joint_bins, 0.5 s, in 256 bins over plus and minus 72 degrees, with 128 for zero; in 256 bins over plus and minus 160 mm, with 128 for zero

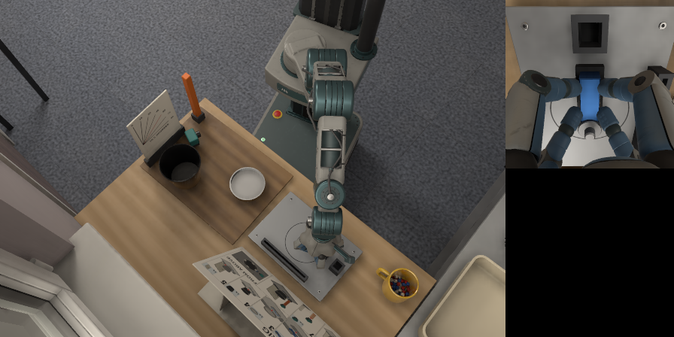R joints -43 20 45 82 1 53 84, 605 296 56, 1 -1 -100, 48 -88 1, 33, tips 0 -26 157, 26 0 157, 0 26 156, -26 0 157. Torso joints 587. Base. Camera 967 345 1405, -34 -23 -91, -46 89 -5

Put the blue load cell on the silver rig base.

128 128 130 128 128 126 128 55 128 112 134 154 129 142 126 152 141 104 129 140 128 128 128 128
